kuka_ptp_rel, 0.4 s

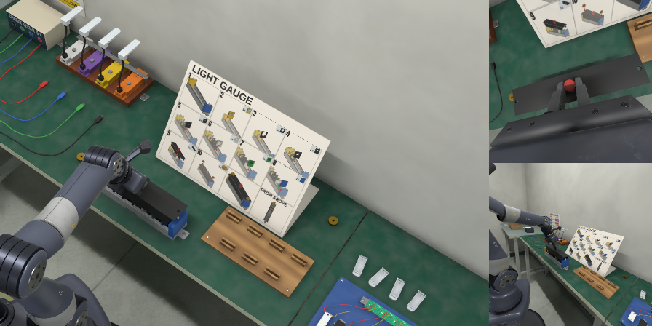R joints -37 -5 107 -9 51 18, 368 196 112, 45 18 -88, 38 -93 0, 21. Torso joints 309. Base. Camera -32 -671 1536, 38 45 -81, 84 -54 9

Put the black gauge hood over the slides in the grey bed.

PTP_REL {A1 -0.97, A2 -2.07, A3 4.81, A4 -3.18, A5 -6.87, A6 3.38}
GRIP(0.0)
